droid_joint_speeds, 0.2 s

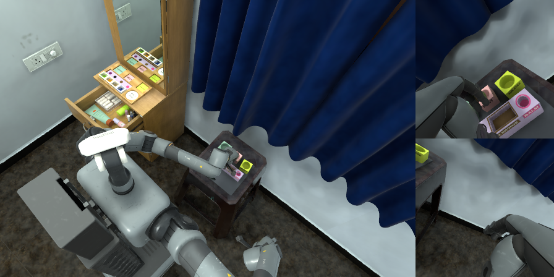R joints 38 127 -83 125 -139 13 -106, 338 -469 132, 0 0 -100, 97 -25 0, 96, tips 17 -13 122, 29 106 123, 6 107 125, -18 107 121. L joints 43 8 -61 90 5 -90 75, 544 -107 139, 0 0 -100, -100 -6 0, 49, tips 17 -14 123, 27 -79 125, 6 -80 125, -13 -40 67. Torso joints 413. Base. Camera -47 -330 1365, 43 28 -86, 68 -72 11

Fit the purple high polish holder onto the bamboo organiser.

[0.00, 0.00, -0.01, 0.00, -0.01, 0.00, 0.00, 0.00, 0.000, 0.000, 0.000, 0.000, 0.000, 0.000, 0.000, 0.000, 0.000, 0.000, 0.000, 0.000, -0.07, 0.01, -0.07, -0.11, -0.06, 0.16, 0.05, 0.44, 0.000, 0.000, 0.000, 0.000, 0.000, 0.000, 0.000, 0.000, 0.000, 0.000, 0.000, 0.000, 0.000, 0.000, 0.000, 0.00]
